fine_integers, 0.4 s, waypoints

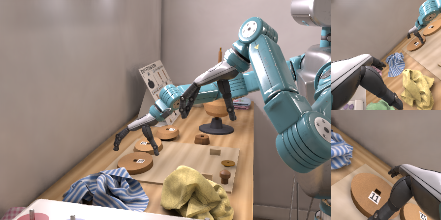R 676 55 835, 3 17 -98, 100 2 3, 96, tips 15 -24 116, 21 118 117, 4 118 119. L 409 320 1052, 0 0 -100, -100 0 0, 96, tips 15 12 123, 21 -106 124, 4 -106 125. Base. Camera 313 1260 1289, 21 -95 -24, -98 -22 2
67569,5466,83484,-21199,-21678,-2216,9600,1513,-2437,11632,2111,11756,11715,423,11791,11880,40916,31969,105228,-22216,22211,-3,9600,1516,1198,12310,2121,-10566,12424,410,-10620,12530,0,0,0

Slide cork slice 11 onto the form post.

67543,5375,80024,-21199,-21674,-2224,9600,1515,-2468,11625,2116,11754,11719,426,11781,11884,40921,31955,105219,-22215,22214,-1,9600,1514,1197,12310,2122,-10566,12424,410,-10620,12530,3,-4,0
